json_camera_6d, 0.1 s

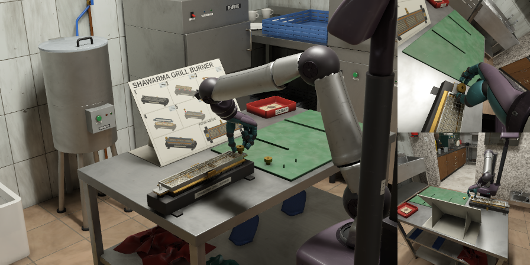R 130 42 1709, 4 93 36, 81 -24 54, 31, tips 15 23 124, 24 70 126, 6 70 125, -10 40 66, -21 39 60. Base. Camera 751, -5 -93 -36
{"arm": {"position": [0.130, 0.042, 1.709], "rotation": [-0.585, -0.265, 0.766, 0.810, -0.241, 0.535], "gripper": 0.031, "thumb": [0.015, 0.023, 0.124], "index": [0.024, 0.070, 0.126], "middle": [0.006, 0.070, 0.125], "ring": [-0.010, 0.040, 0.066], "little": [-0.021, 0.039, 0.060]}, "base": [0.000, 0.000, 0.000]}

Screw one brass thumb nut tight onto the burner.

{"arm": {"position": [0.130, 0.042, 1.708], "rotation": [-0.962, -0.053, 0.268, 0.269, -0.354, 0.896], "gripper": 0.031, "thumb": [0.015, 0.023, 0.124], "index": [0.024, 0.070, 0.126], "middle": [0.006, 0.070, 0.125], "ring": [-0.010, 0.040, 0.066], "little": [-0.021, 0.039, 0.060]}, "base": [0.000, 0.000, 0.000]}
